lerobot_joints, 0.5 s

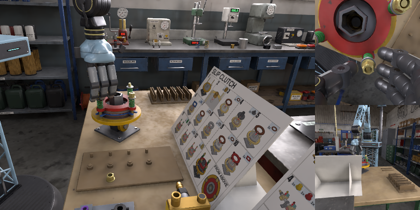R joints -13 29 -9 120 8 32 39, 610 54 1030, 0 0 -100, 76 -65 0, 31, tips 0 -28 175, 30 25 178, 0 26 178, -30 25 178. Torso joints 623. Base. Camera 991 -570 1308, -24 88 -41, 96 28 4
{"j1.pos": -13.1, "j2.pos": 29.1, "j3.pos": -8.9, "j4.pos": 120.1, "j5.pos": 8.2, "j6.pos": 31.5, "j7.pos": 39.1, "grip.pos": 20, "thumb_x.pos": 0.0, "thumb_y.pos": -28.2, "thumb_z.pos": 175.5, "index_x.pos": 30.3, "index_y.pos": 24.9, "index_z.pos": 177.7, "middle_x.pos": 0.0, "middle_y.pos": 25.6, "middle_z.pos": 178.4, "ring_x.pos": -30.3, "ring_y.pos": 24.9, "ring_z.pos": 177.8, "t1.pos": 622.8, "forward.pos": 0.0, "left.pos": 0.0, "turn_left.pos": 0.0}

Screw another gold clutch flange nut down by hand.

{"j1.pos": 0.2, "j2.pos": 29.0, "j3.pos": 6.7, "j4.pos": 119.9, "j5.pos": -5.8, "j6.pos": 31.6, "j7.pos": -8.3, "grip.pos": 20, "thumb_x.pos": 0.0, "thumb_y.pos": -28.7, "thumb_z.pos": 175.7, "index_x.pos": 30.3, "index_y.pos": 25.2, "index_z.pos": 177.8, "middle_x.pos": 0.0, "middle_y.pos": 25.8, "middle_z.pos": 178.3, "ring_x.pos": -30.3, "ring_y.pos": 25.1, "ring_z.pos": 177.8, "t1.pos": 622.8, "forward.pos": 0.0, "left.pos": 0.1, "turn_left.pos": 0.0}
